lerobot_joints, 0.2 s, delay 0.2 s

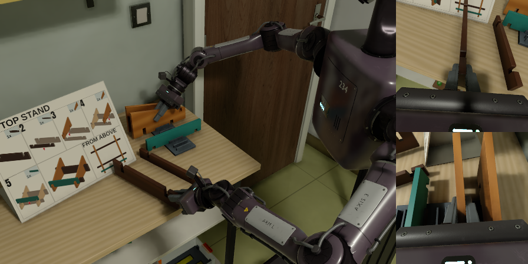R joints 23 74 -38 74 -35 19 -125, 573 -485 68, 64 35 -68, 47 -88 0, 12. L joints 58 34 -96 99 -2 -26 -107, 538 -65 60, 59 -61 -53, -70 -71 4, 12. Torso joints 739. Base. Camera 588 757 904, -12 -80 -59, -99 14 0
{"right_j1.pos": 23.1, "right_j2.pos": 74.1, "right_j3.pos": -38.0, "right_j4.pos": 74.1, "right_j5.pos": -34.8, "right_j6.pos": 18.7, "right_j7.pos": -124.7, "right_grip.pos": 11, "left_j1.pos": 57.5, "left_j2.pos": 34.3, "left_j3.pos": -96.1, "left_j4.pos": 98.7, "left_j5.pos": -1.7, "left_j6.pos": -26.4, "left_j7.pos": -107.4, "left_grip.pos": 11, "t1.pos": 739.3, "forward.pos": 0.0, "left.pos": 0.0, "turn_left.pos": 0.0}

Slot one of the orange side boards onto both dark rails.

{"right_j1.pos": 23.1, "right_j2.pos": 74.2, "right_j3.pos": -38.0, "right_j4.pos": 74.1, "right_j5.pos": -34.8, "right_j6.pos": 18.7, "right_j7.pos": -124.8, "right_grip.pos": 0, "left_j1.pos": 57.6, "left_j2.pos": 33.7, "left_j3.pos": -97.0, "left_j4.pos": 98.9, "left_j5.pos": 0.1, "left_j6.pos": -28.4, "left_j7.pos": -110.1, "left_grip.pos": 0, "t1.pos": 739.4, "forward.pos": 0.0, "left.pos": 0.0, "turn_left.pos": 0.0}
